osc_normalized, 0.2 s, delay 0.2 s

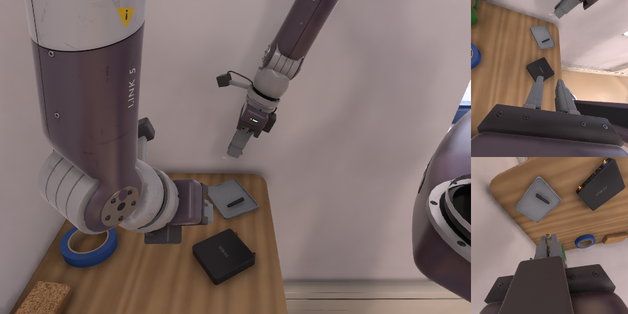R 526 32 174, 31 24 -92, -60 80 0, 9. L 384 266 223, 23 -65 -72, -80 -55 25, 26. Camera 101 486 553, 57 -61 -54, -72 -69 3

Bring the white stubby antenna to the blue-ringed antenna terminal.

[0.000, 0.000, 0.000, 0.000, 0.000, 0.000, 1.00, -0.001, -0.003, -0.002, 0.000, 0.000, 0.000, 0.44]
